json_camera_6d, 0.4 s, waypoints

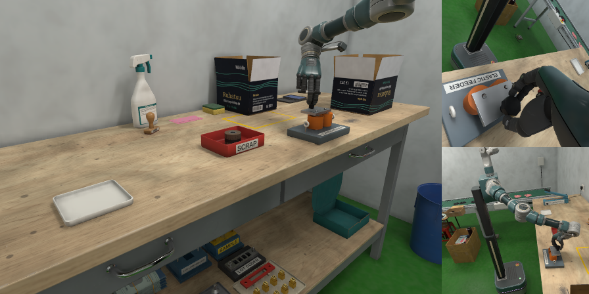R 309 -163 993, 0 94 34, -24 33 -91, 32, tips 15 23 125, 24 70 125, 6 69 125, -10 40 66, -21 39 59. Base. Camera 317, -2 -94 -35
{"arm": {"position": [0.309, -0.163, 0.993], "rotation": [0.970, 0.081, -0.227, -0.242, 0.333, -0.912], "gripper": 0.032, "thumb": [0.015, 0.023, 0.125], "index": [0.024, 0.070, 0.125], "middle": [0.006, 0.069, 0.125], "ring": [-0.010, 0.040, 0.066], "little": [-0.021, 0.039, 0.059]}, "base": [0.000, 0.000, 0.000]}

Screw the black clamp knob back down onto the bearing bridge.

{"arm": {"position": [0.311, -0.163, 0.993], "rotation": [0.900, 0.140, -0.413, -0.436, 0.314, -0.844], "gripper": 0.013, "thumb": [0.016, 0.041, 0.120], "index": [0.023, 0.063, 0.124], "middle": [0.006, 0.063, 0.123], "ring": [-0.010, 0.040, 0.063], "little": [-0.021, 0.039, 0.056]}, "base": [0.000, 0.000, 0.000]}
